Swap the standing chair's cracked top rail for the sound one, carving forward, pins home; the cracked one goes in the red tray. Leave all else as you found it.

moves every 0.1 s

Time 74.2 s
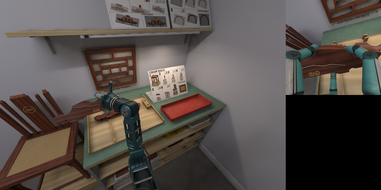C536 R444596365452556567576565501086t500446652i540523652m453527652e495630292 E567536

Ri461492488m540486489 B572502533
Ri461492488m540486489 B569502532
Ri461492488m540486489 B566502532
Ri461492488m540486489 B562502531
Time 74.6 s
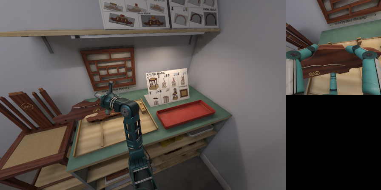C536 R444596365452556567576565501086t500446652i540523652m453527652e494630292 E567536

Ri462492488m540486489 B558502527
Ri462492488m540486489 B554502525
Ri462492488m540486489 B550501523
Ri462492488m541486489 B544501520
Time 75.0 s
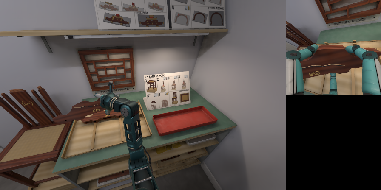C536 R444596365452556567576565501086t500446652i540523652m453527652e494630292 E567536

Ri462492488m541487489 B539501518
Rt499518498i462492488m541487489 B534501516
Rt499518498i462491488m541487489 B529501513
Rt499518498i462491488m541487489 B522501510
